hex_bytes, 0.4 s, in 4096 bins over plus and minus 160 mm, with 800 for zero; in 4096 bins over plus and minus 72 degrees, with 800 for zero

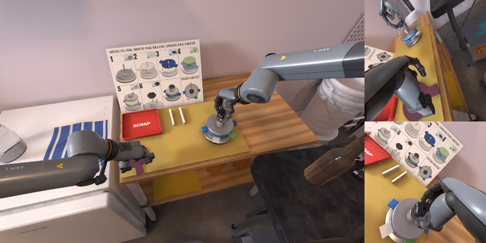R 157 486 456, -1 100 -1, -32 0 95, 40, tips 17 15 124, 26 72 125, 6 71 125, -14 43 56. L -160 577 277, -1 100 0, -85 -1 -52, 27, tips 17 -16 108, 27 -76 109, 6 -44 75, -13 -40 67. Base. Head -5 50. Camera 627, 0 77 64, 100 0 0

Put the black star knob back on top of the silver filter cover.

80480A864800800800BDD800800800800800800800800800800800800800800800800800800B6F800800800800800800800800800800800800800800800800800
